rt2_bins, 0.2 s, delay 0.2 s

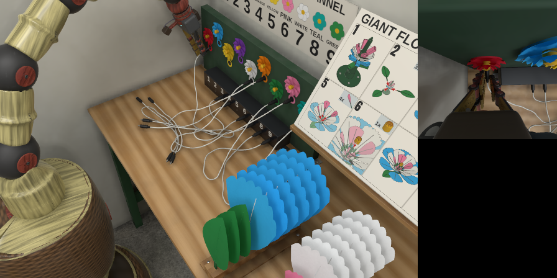R 738 316 126, 35 2 -94, 8 -100 1, 10. Camera 179 -831 919, 32 63 -71, 88 -48 -4

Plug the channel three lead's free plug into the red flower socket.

0 127 128 130 129 106 128 239
